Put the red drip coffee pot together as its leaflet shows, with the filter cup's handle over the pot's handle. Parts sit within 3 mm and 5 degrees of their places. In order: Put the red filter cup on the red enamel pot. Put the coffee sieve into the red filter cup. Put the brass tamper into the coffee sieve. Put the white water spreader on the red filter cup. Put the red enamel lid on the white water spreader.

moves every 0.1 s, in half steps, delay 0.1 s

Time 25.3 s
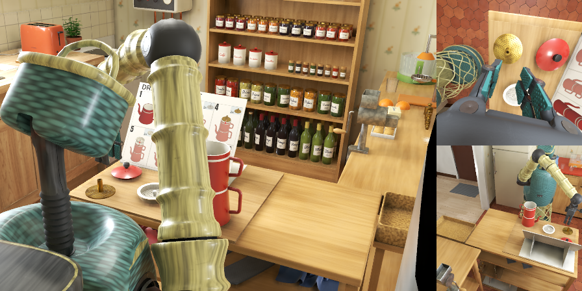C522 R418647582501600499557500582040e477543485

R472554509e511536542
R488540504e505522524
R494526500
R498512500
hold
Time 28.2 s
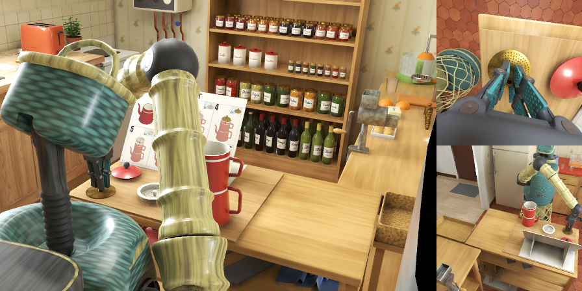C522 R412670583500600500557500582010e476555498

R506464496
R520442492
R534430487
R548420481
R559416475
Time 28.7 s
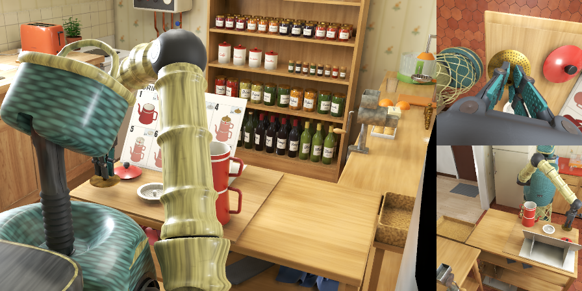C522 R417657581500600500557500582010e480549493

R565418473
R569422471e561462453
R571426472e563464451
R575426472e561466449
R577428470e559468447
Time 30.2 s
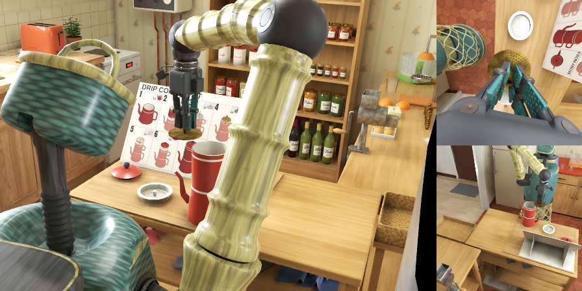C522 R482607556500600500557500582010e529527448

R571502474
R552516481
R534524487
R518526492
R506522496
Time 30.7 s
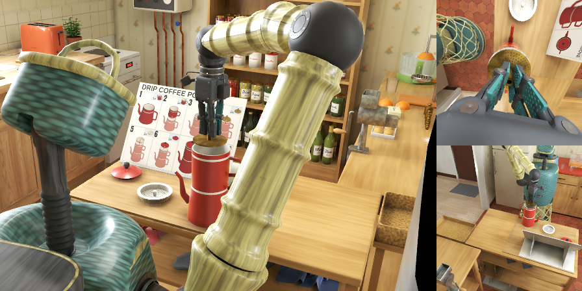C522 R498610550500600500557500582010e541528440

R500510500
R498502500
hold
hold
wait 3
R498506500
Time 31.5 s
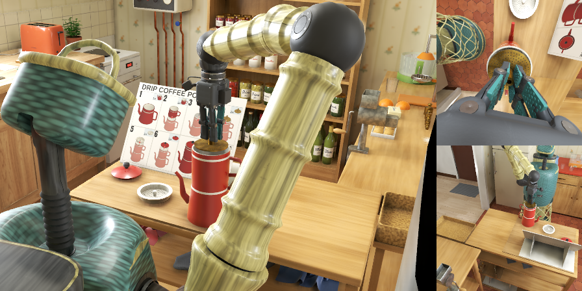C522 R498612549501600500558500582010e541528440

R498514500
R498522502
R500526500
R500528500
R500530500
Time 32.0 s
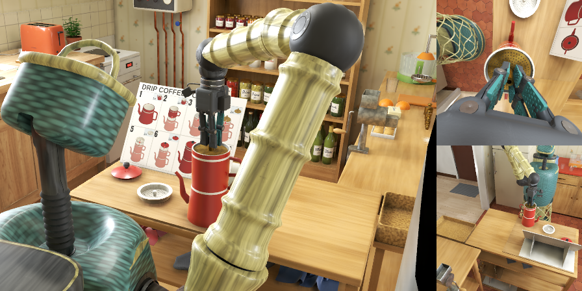C522 R498618550501600500557500582010e542529441

R500534500
R498538500
R498538500
R500536500
R500528500
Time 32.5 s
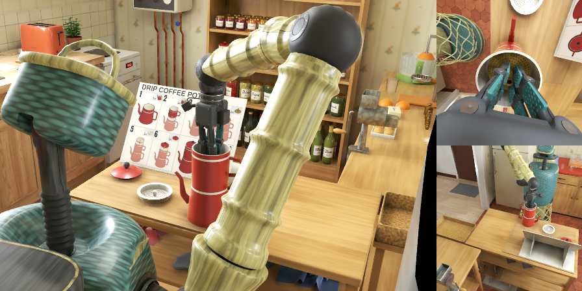C522 R498628550501600500557500582010e542530444

R500518500
R498508498
hold
hold
hold
R500502500500500500513
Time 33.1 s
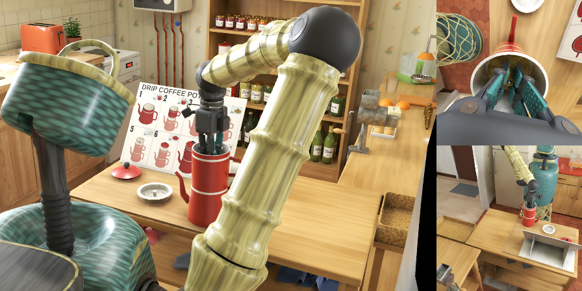C522 R498631550501600500557500582010e542531446

hold
hold
hold
hold
hold
R500482500
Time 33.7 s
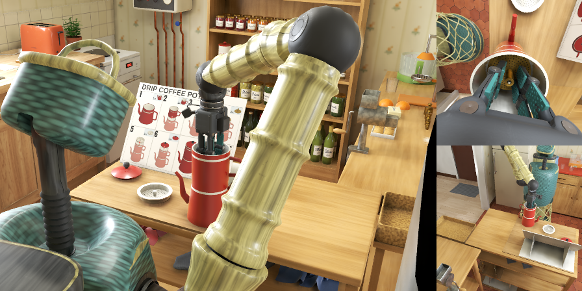C522 R498631550500600500557500582023e542531446

R500462500e506498488
R498446500
R496440502
R486446508
R472458515500498500500
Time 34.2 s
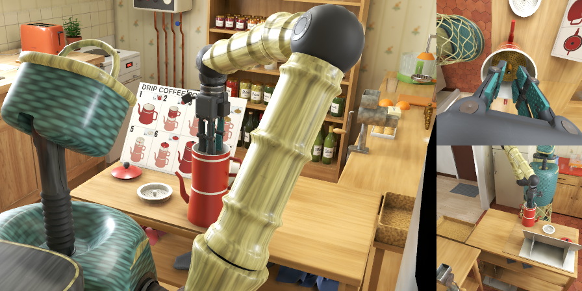C522 R497619550500600500558500582023e542530443

R449474529500492500500
R431488541500488500504
R419510548500488500500
R415528552500486500505
R419546554500484500500e456522577
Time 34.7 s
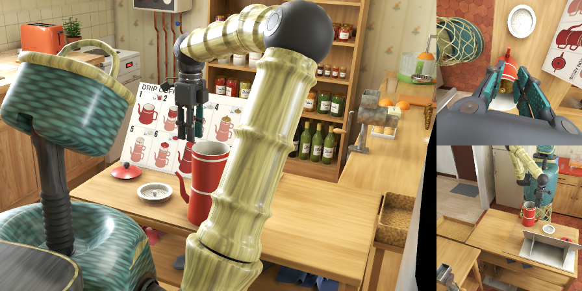C522 R481616560501600500550500586029e532529452

R427560552500484500503e462528577
R435572547502486502500
R441580543502486502500
R451588537502486500500
R459594533502484500500
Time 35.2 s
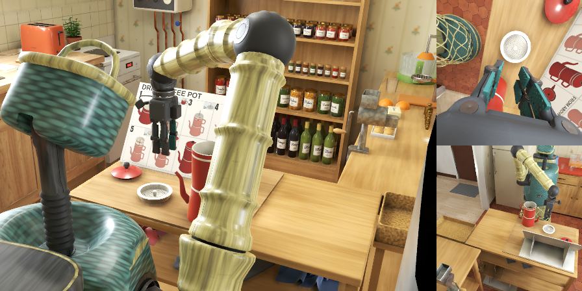C522 R462634573501600500538500593032e521536472

R469598525502484502500
R478596520500486502500
R488584512500490500500e497534544
R494568506
R498544502
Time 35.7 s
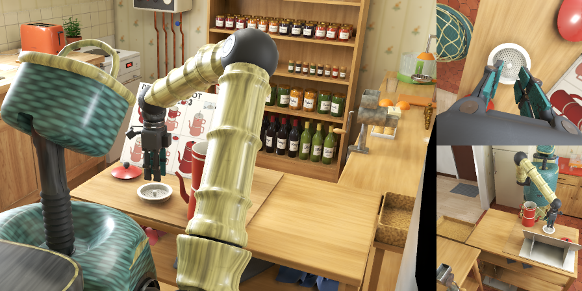C522 R456659578501600499526501597032e516546488

R500526500
R500512500
hold
hold
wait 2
R500510498
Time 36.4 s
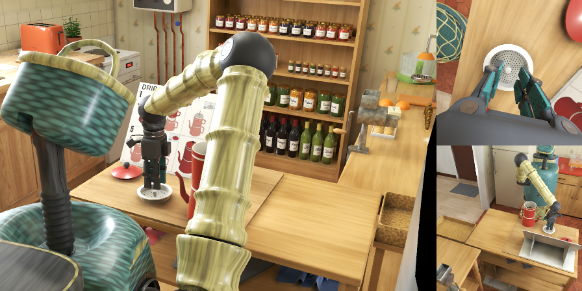C522 R456664578500600500526500597032e515549491

R498520496
R498528498
R500530498
R500526498
R500520500
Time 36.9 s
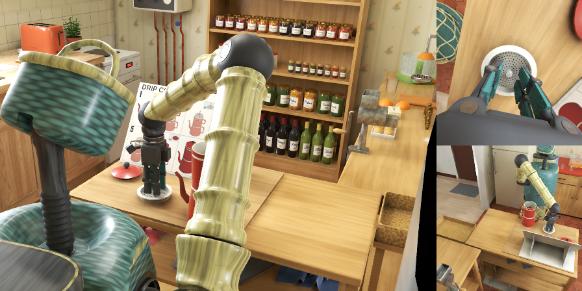C522 R455670578500600500526500596032e514550492

hold
hold
R498498498502500500474
hold
R500500500
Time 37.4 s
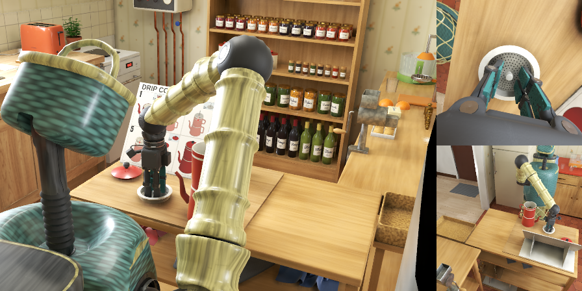C522 R455672578500600500526500596032e514551493

hold
hold
hold
hold
hold
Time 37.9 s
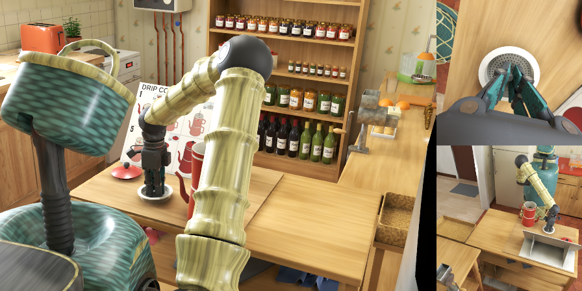C522 R455672578500600501526499596009e514551493

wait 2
R500482500
R500462500
R504436502
R510418504
R516404504e525478467
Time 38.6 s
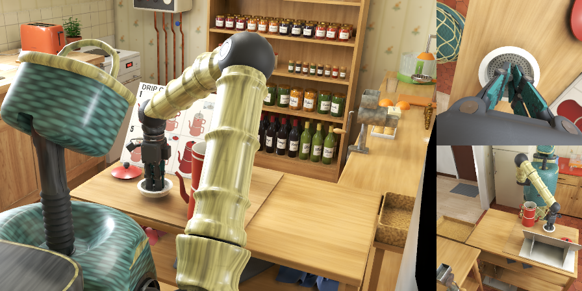C522 R456665578500600501526499597009e515548490

R522398500498500500500e529478465
R528396499
R532398495
R536400489
R544404483
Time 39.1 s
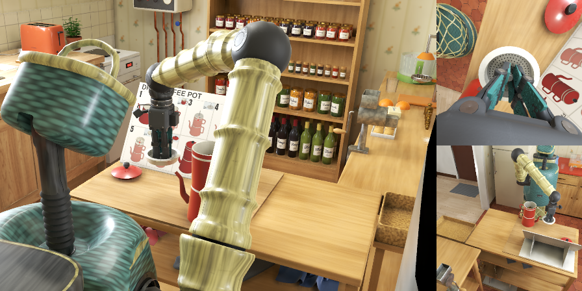C522 R462638578500600500526500597009e521541480

R551408475
R557412467
R561424457e549482439
R567436449
R571454442
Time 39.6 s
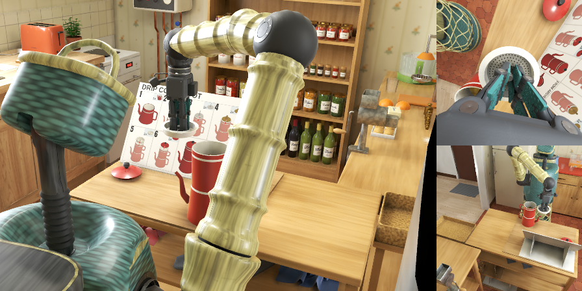C522 R477613570500600500526500597009e531535464

R571472434
R563494435
R555510445
R539526459
R525534471
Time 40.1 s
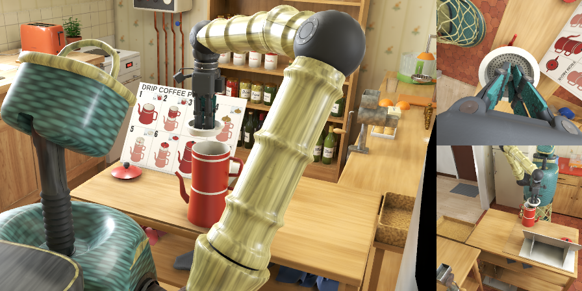C522 R494608554500600501526499597009e546532446

R512532484
R504524494
R500514498
hold
hold
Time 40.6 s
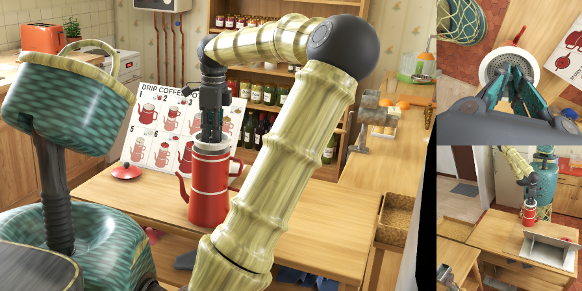C522 R498615550500600500526500596009e549533443

hold
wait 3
R498504500
R496510498
R496514498
R498516498e510508504
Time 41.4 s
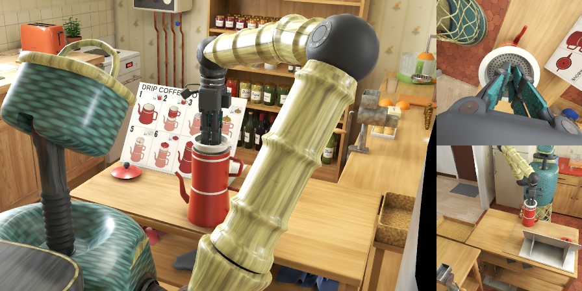C522 R498616550501600500526500596009e549533443

R500518500e512508506
R500518500e506504504
R498516500e502502504
R498514500e502502504
Re500502502
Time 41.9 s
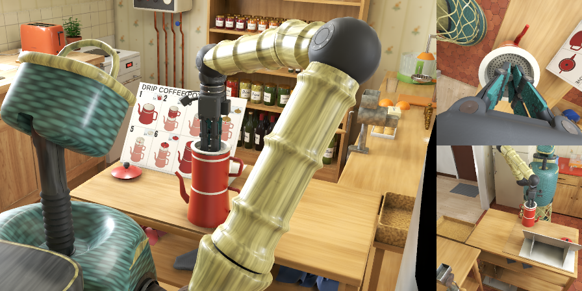C522 R498621550501600500526500597009e551535445

R500502500
hold
hold
R500500500500500500513
hold
hold
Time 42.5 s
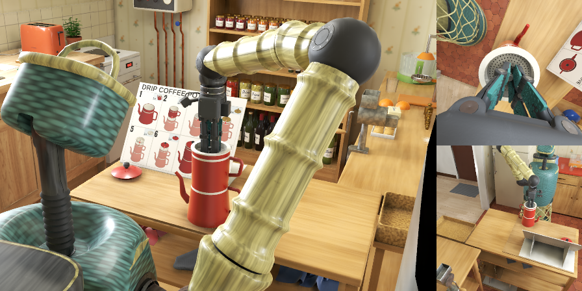C522 R498622550501600500526500597009e551535445

hold
R498500500
hold
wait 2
R498484502
R492468506
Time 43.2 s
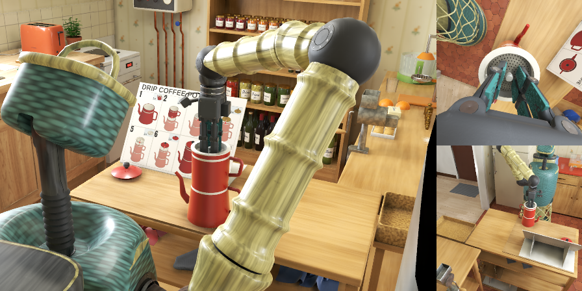C522 R498622550501600500526500597022e551535445

R474466515
R455474529
R435486547
R421496558500500500506
R415506566
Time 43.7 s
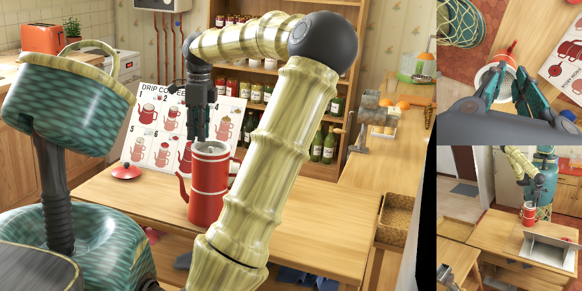C522 R486615558501600500526500597022e542533451

R413516568500500502508
R416524570
R418528572502500500505e438526579
R420532572e438530577
R424536572502500502505
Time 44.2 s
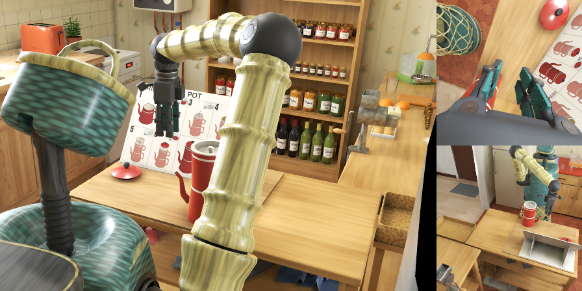C522 R464620577501600499526500596037e524537472

R426540572
R428544570502498500504
R428550572
R432554573502500500500
R438558571
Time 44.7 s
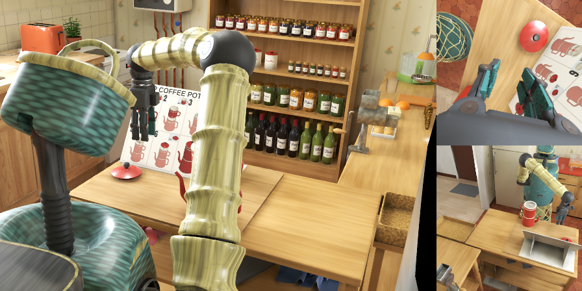C522 R444632596500600499526501597046e505548492

R442562569
R445568565
R451572559
R467568545
R481558530
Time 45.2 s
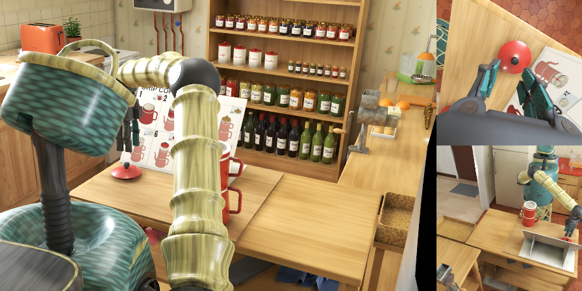C522 R429650613500600499526501597046e488567509

R492542514e498528518
R498528504
R502514502
hold
hold
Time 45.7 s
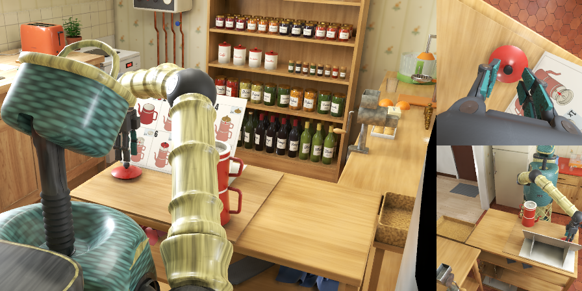C522 R427659616500600500526500597046e486574514

hold
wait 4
R502510498
R500522496
R500530496
R500530498
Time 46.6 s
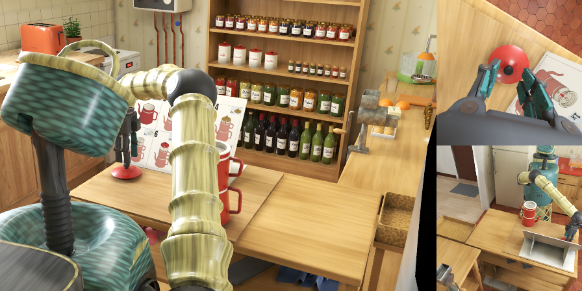C522 R427661616500600500526500597046e486574514

R500526498
R500520498
R498512500
hold
hold
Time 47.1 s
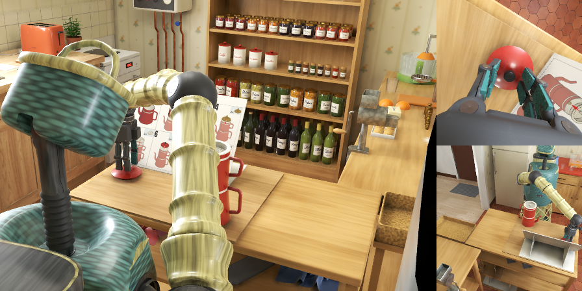C522 R427667615500600500526500597046e486576515

R502498498500500500466
hold
hold
hold
hold
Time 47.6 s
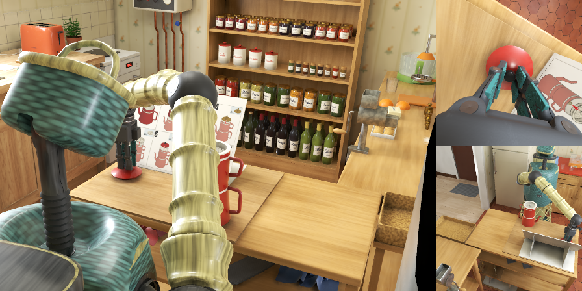C522 R427667615500600500526500597020e486576515

hold
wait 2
R500482500
R504462496
R516440484
R529426473
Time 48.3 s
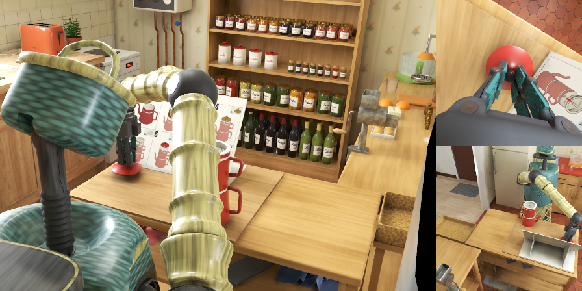C522 R428662615500600500526500597020e487574514

R541416463
R547416455
R553416449e557440449
R557418447e561442447
R561424445e557444443
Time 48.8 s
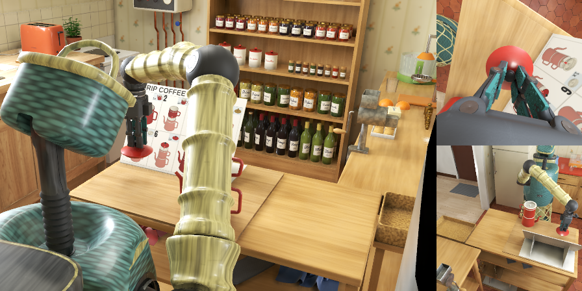C522 R440640603500600501526499597020e498558502

R561426443
R561430441
R565432439
R567438437
R567440437
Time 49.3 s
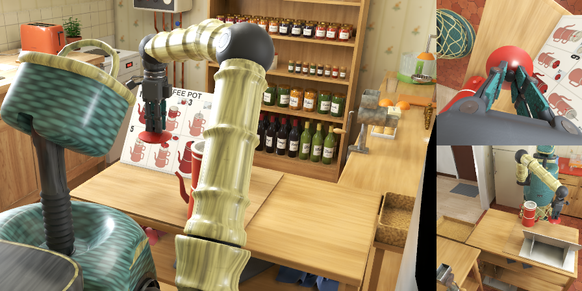C522 R457621588500600501526499597020e513543485

R569444435498500500500
R571448434
R575454432e568478427
R576460430
R578468428
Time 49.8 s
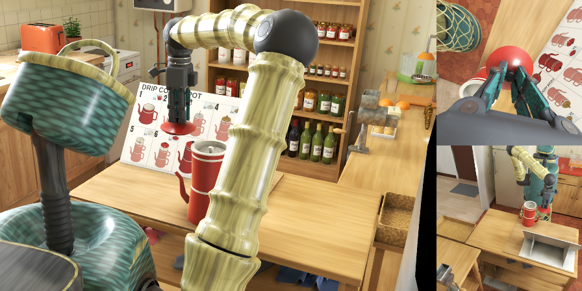C522 R477607570500600501526499597020e530534465

R576474428
R569486435
R561500445
R547516459
R531524471
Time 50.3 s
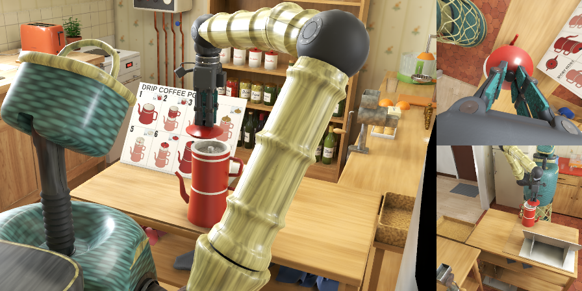C522 R495603553500600500526500597020e545532445

R516526484e522510490
R506522494
R502514498
hold
hold
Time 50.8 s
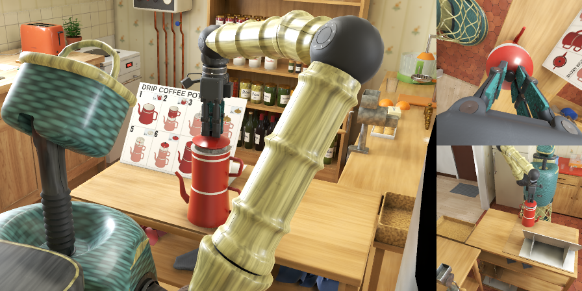C522 R498609550500600500526500597020e550534442

hold
hold
hold
R496500500
hold
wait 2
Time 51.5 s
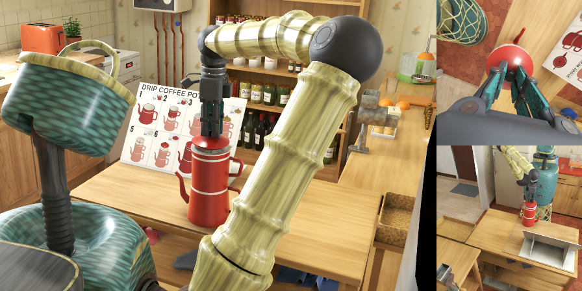C522 R498609550500600500526500597020e550533442

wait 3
R500502500
R500508500
R500512500
R500514500
R500512500
R500510500
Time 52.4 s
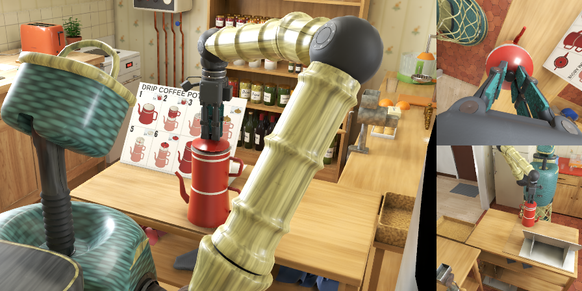C522 R498612550500600500526500597020e550534443

R500506498
R498502498
hold
hold
R500500500500500500512
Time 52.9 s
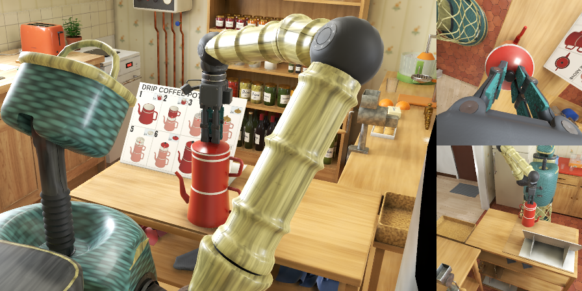C522 R498613550500600500526500597020e551534443

R500500500
hold
hold
hold
hold
R498486500500500500506
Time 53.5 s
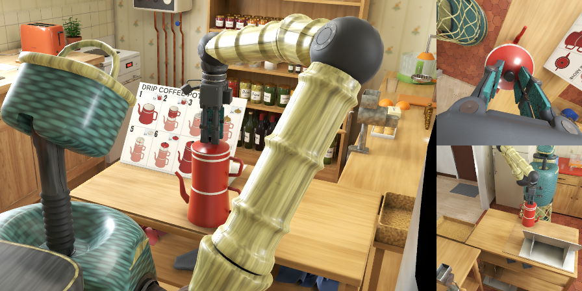C522 R498613550500600500526500597032e551534443

R498468500500500500520
R498448496
R500436488500500500526
R499432466e509492466
R497434446500500500530e543510463
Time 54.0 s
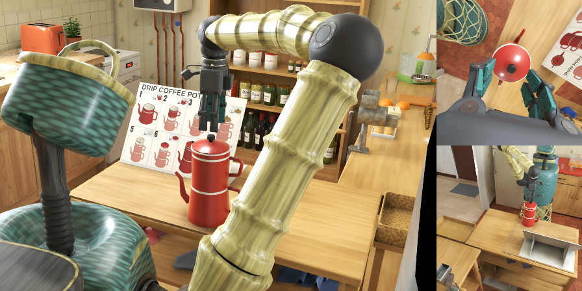C522 R498601548500600500526500597072e549532440

R496450426e575534468
R498470418498500500521e589550474
R500482422498500500500e582552484
R497486434498500500509e566546489
R495490452e540528491
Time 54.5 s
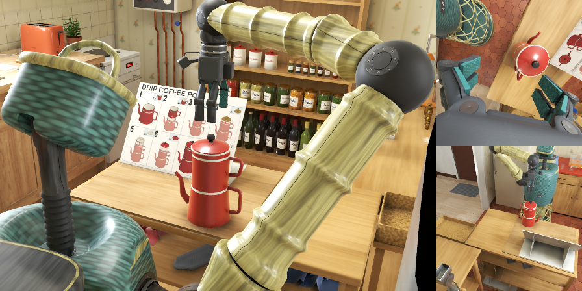C522 R497591528500600501526499597109e567541431

R497494470
R496498486
hold
hold
hold
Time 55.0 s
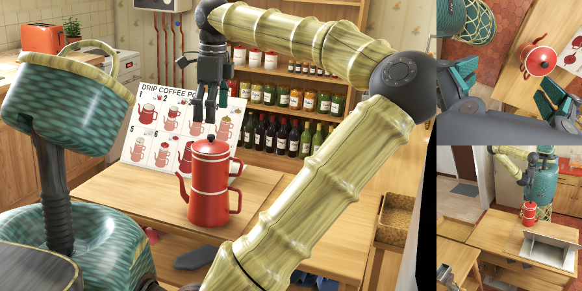C522 R497589522500600500526500597112e572544429

hold
hold
hold
hold
hold
